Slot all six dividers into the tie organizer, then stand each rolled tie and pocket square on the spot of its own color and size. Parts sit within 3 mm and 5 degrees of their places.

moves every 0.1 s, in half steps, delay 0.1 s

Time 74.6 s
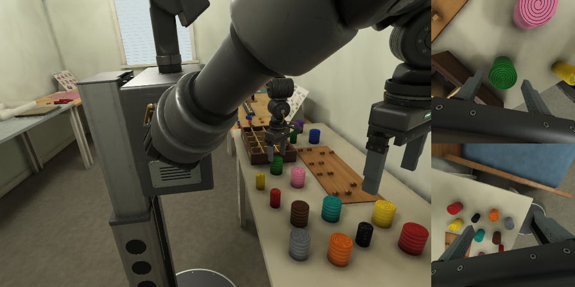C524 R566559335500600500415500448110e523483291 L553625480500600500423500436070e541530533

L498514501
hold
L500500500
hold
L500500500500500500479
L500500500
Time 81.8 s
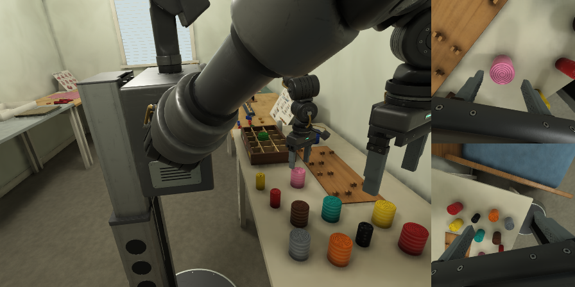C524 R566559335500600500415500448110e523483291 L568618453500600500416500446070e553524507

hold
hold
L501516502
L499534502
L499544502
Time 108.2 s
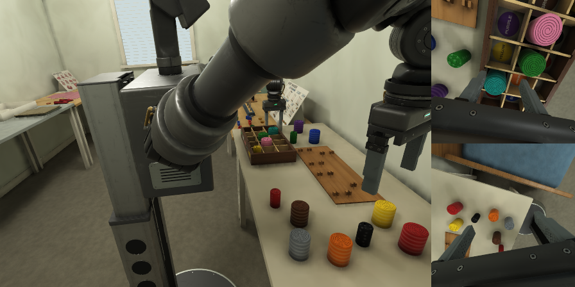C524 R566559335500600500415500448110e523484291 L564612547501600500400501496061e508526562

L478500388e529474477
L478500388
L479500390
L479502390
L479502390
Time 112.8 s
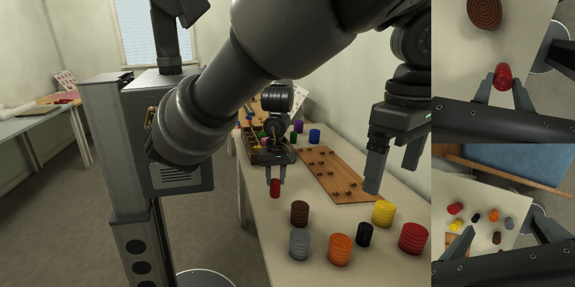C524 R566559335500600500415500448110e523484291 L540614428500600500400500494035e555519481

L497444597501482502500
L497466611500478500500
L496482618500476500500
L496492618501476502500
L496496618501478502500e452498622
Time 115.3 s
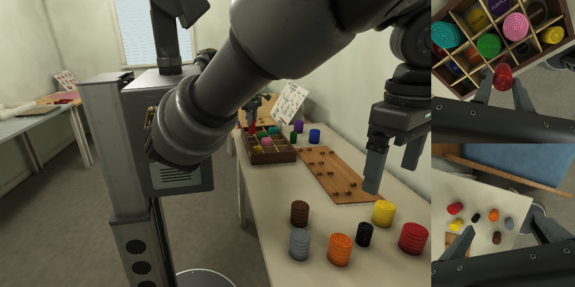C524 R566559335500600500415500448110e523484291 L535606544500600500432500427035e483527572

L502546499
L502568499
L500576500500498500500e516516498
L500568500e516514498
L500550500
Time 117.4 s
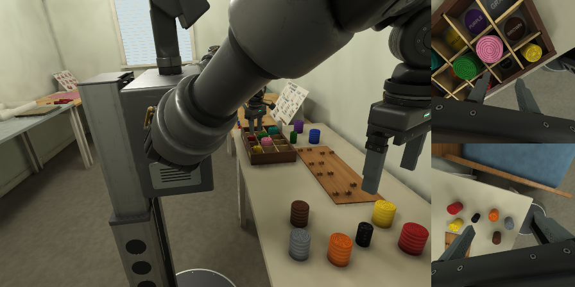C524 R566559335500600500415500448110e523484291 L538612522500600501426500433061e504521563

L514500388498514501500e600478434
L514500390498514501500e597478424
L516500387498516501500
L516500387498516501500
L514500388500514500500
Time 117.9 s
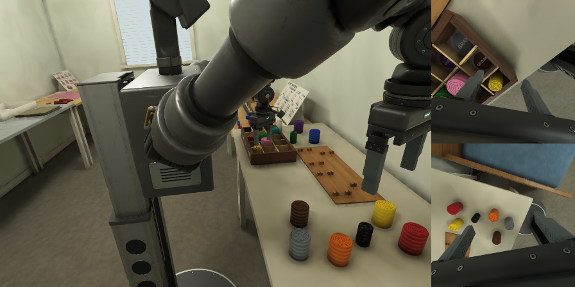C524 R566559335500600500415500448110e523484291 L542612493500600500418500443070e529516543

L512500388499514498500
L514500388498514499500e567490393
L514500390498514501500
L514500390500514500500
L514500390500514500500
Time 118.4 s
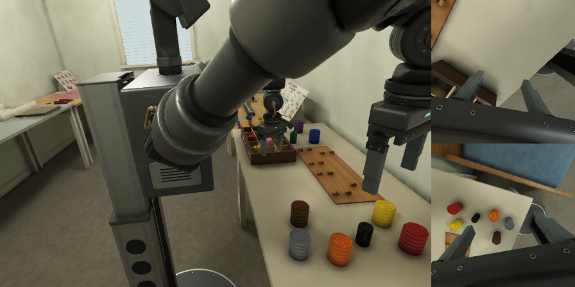C524 R566559335500600500415500448110e523484291 L546612465500600501411500454070e547514515

L514498390498514501500
L514498388498514501500e527500392
L514500390499514498500e521500392
L514500390499516498500e513500394
L514500390500516500500e508506396
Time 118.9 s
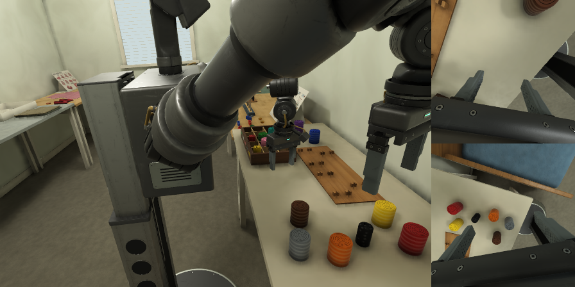C524 R566559335500600500415500448110e523484291 L550612436500600501406500466070e554515487

L514498390498514501500e500502398
L514500390498514499500
L515504392499514498500
L511510401500514500500
L508526433500510500500
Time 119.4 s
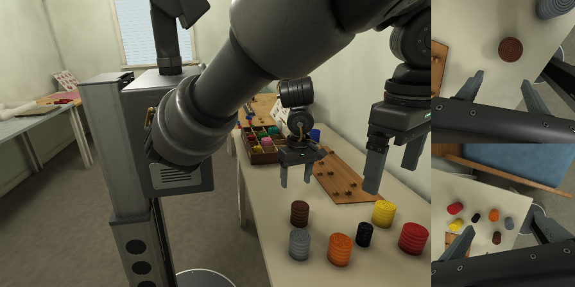C524 R566559335500600500415500448110e523484291 L553613407500600500402500479070e553517460

L504538472499506498500
L501530496
hold
hold
hold
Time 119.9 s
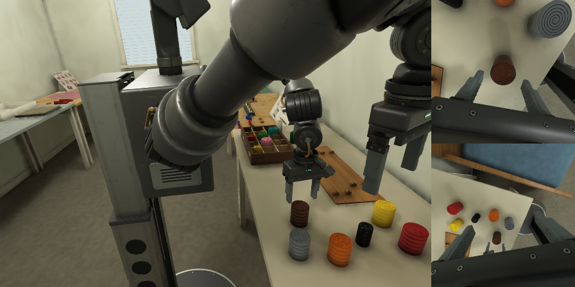C524 R566559335500600500415500448110e522484291 L554618401500600500402500482070e553522456

L500500500
L501510502
L501526502
L499538502
L498542501
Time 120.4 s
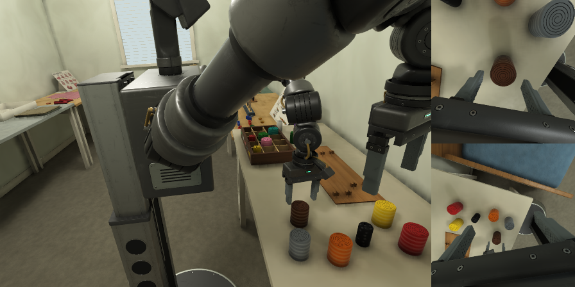C524 R566559335500600500415500448110e522484291 L554622401500600500402500482070e553525455

L500536500
L500520500e501510498
L501508502
hold
hold
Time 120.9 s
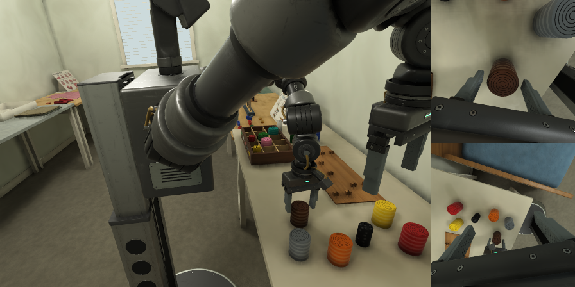C524 R566559335500600500415500448110e523484291 L554628401500600500402500482070e554528455

L500500500498500501479
hold
hold
hold
hold
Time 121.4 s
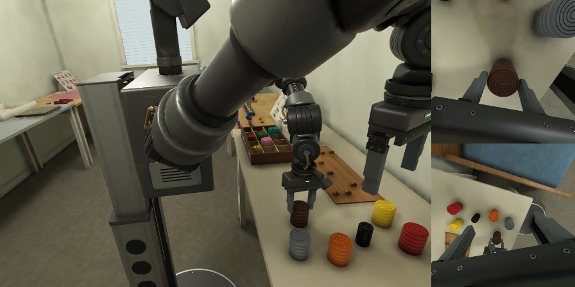C524 R566559335500600500415500448110e523484291 L554628401500600500402500482053e554529455

hold
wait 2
L500474500
L500446506
L499422525500498500500
L498412551502496501500e497432553
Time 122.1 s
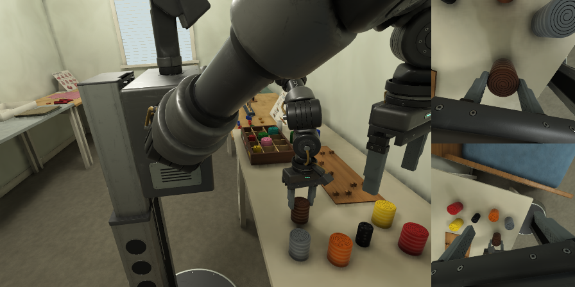C524 R566559335500600500415500448110e523484291 L554621402500600499402500482053e553522459

L497424578501488502500e498436580
L497444599500482500500e499452598
L497466613500480500500e499470611
L498480617501480502500e495482614
L499492619501478502500e491492615
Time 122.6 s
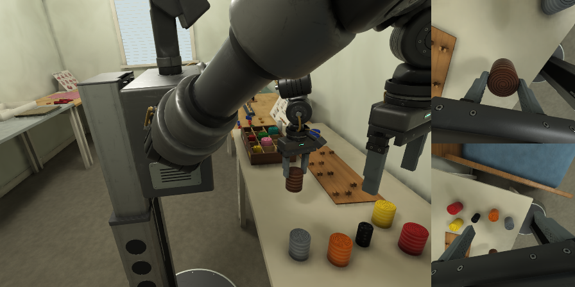C524 R566559335500600500415500448110e523484291 L553606425501600500405500470053e553511484

L499498619500478500500e485496615
L496500618500480500500
L496500618502480501500
L497500620502478501500
L499500619500478500500
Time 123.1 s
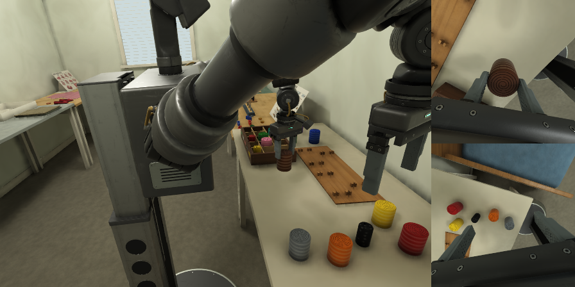C524 R566559335500600500415500448110e523484291 L553605455500600500412500452053e546511514

L497500620500480500500e445504607
L496498618500480500500e439502599
L496498618502478499500e433506600
L498500617502478499500e430510595
L499500619502480499500e425514588
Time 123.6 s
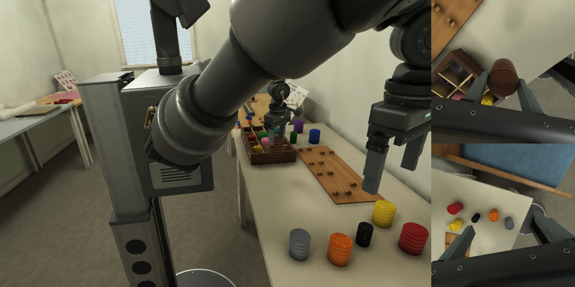C524 R566559335500600500415500448110e523484291 L552605486500600500423500436053e530513541

L499500613500482500500e426514575
L497500592500484500500
L498500567500488500500
L499498534
L499498511
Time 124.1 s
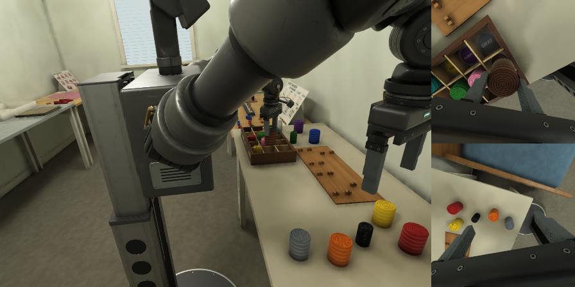C524 R566558335500600500415500448110e523484291 L552605510500600499432500426053e515516555

hold
hold
hold
L502522499
L502546499
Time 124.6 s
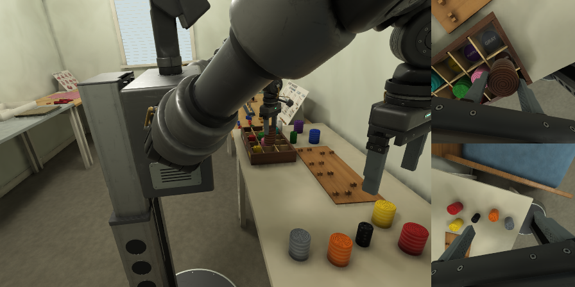C524 R566559335500600500415500448110e523484291 L552605510500600500432500426053e516517555

L502570499
L500578500502500499500
L498570501e519534494
L500550500500500500500
L499528498
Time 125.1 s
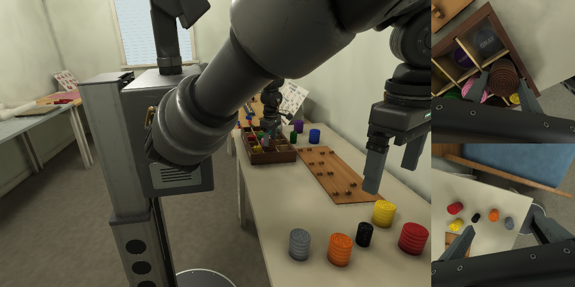C524 R566559335500600500415500448110e523484291 L552623510500600500432500426053e521526554

L499512498500500500510
L500504500500500500509
L500502500
hold
hold
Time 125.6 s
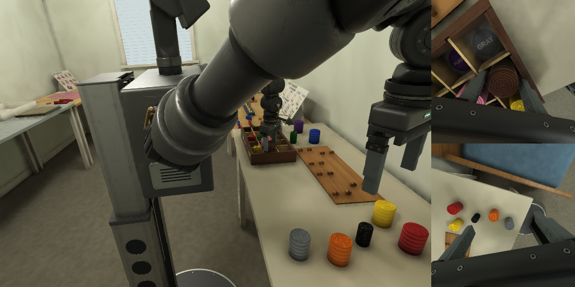C524 R566559335500600500415500448110e523484291 L552625510500600500432500427062e521527554

hold
hold
L500478500
L500454500
L500424500499500498500
L498404501
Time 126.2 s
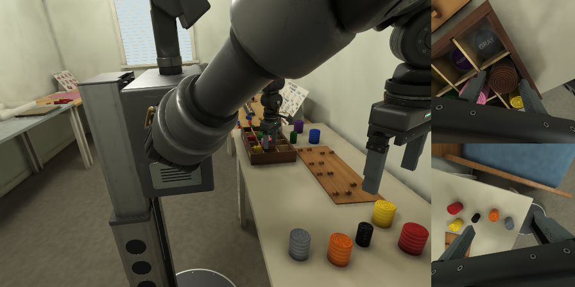C524 R566559335500600500415500448110e523484291 L552619510500600500432500426062e519523554

L498394501e473436499
L501392502e473422491
L501392504e469416486
L499394504e464416483
L498394509e460422484
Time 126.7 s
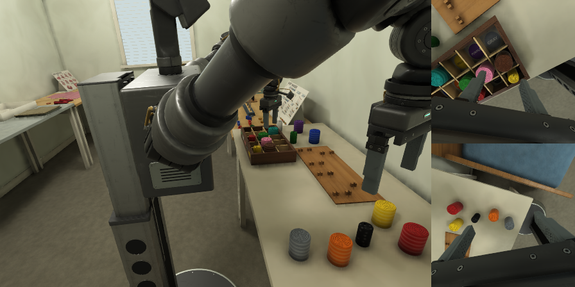C524 R566559335500600500415500448110e523484291 L552592510501600500432500426062e510503553

L498400513e461434486
L499422517e466450489
L499450519e472462489
L500474515e483476492
hold
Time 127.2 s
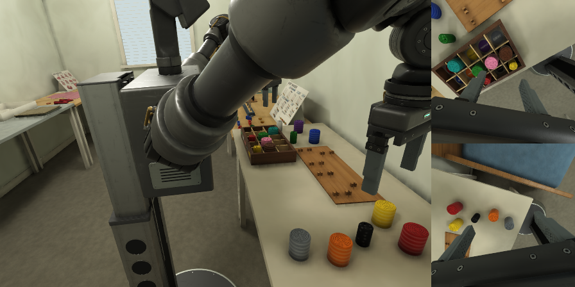C524 R566559335500600500415500448110e523484291 L551572514501600500432500426062e502491550

hold
hold
hold
hold
B500500495
B500500487
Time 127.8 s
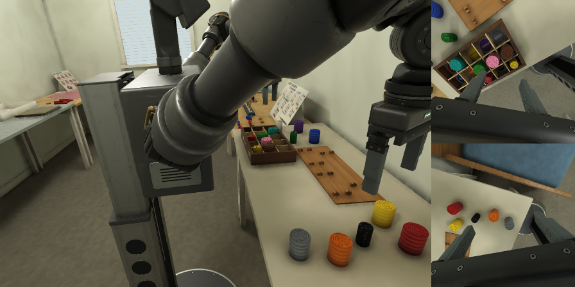C524 R566559335500600500415500448110e522484291 L551571514500600500432500426062e502491550

B500500477
R499500496 B500500468
B500500461
B500500452
L501500498 B500500446
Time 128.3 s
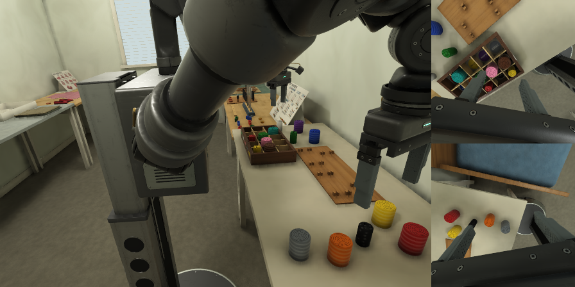C524 R556559322500600500409500458110e505484283 L562571503500600500424500435062e520491542

B500500439
R498500499 B500500433
L499498498 B501500429
B501500425
B500500421
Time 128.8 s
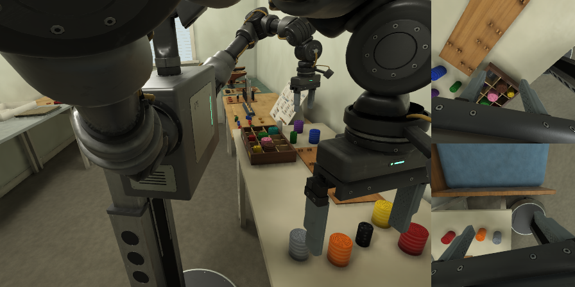C524 R530559300500600500402500481110e470484273 L581571473500600500411500455062e551491521

B500500419
R498500499 B500500419
B501500419
B501500421
L500500500 B500500423
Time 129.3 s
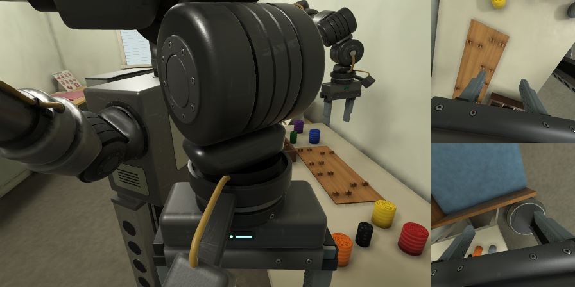C524 R492559281500600500401500512110e426484274 L593571431500600500401500484062e578491486

B500500426
B501500431
R501498502 B501500436
B500500442
B500500449
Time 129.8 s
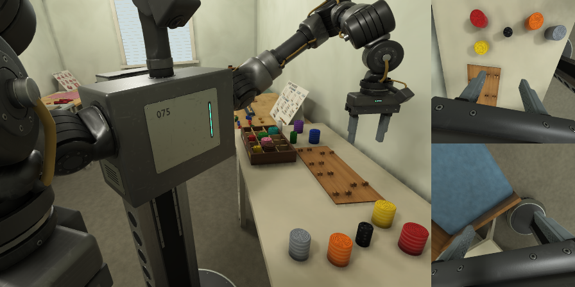C524 R456559275500600500407500538110e392484286 L592571393500600500401500511062e593491451

B500500457
R501500502 B500500465
L501500504 B500500473
B501500483
R504498501 B500500492
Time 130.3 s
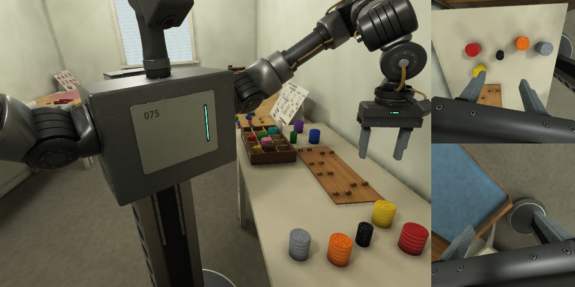C524 R436559276500600500414500551110e377484294 L588571374500600500403500525062e596491434

B496500498
L501500504 B487500500
B475500501
B463500503
B452500503
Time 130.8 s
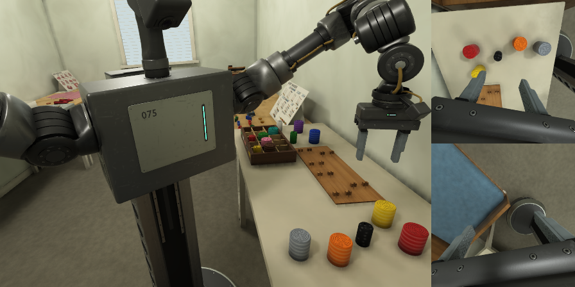C524 R432559282499600500414499552110e371484303 L584572378500600500403500526062e591491441

B445500503
B440500502
B436500502
B436500501
B438500501
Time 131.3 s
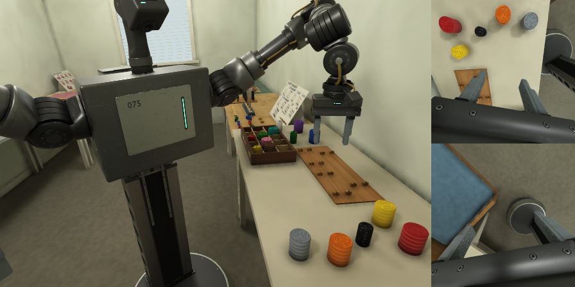C524 R414559309500600500414500551110e353484330 L566571406500600500403500526062e573491470

B442500501
B449500500
B458500500
B468500500
B480500500
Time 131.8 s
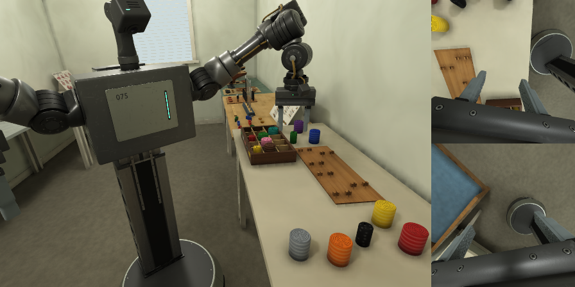C524 R398558333500600500414500551110e339484351 L550571430500600499403501525062e558491491

B492500500
B499500504
B501500510
B500500518
B500500527
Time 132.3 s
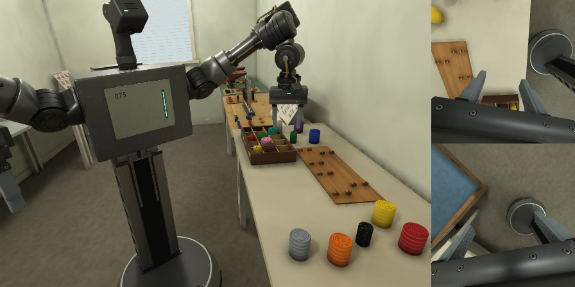C524 R400559334500600500413500549110e342484351 L550571435500600500403500523062e556491498

R499498504 B500500536
L501500504 B500500544
B500500551
R504500499 B500500557
L501500502500498500500 B500500563
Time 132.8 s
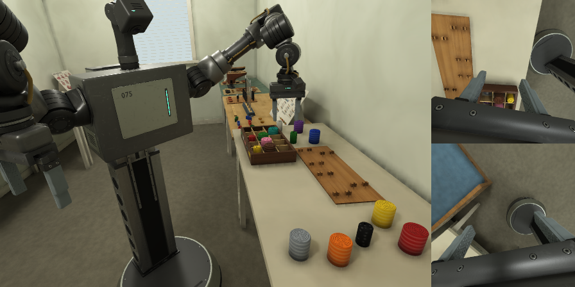C524 R423559334500600500406500534110e364484340 L554571458500600500400500507062e550491523

B500500568
B500500573
R501500502 B500500577
B499500579
B499500580
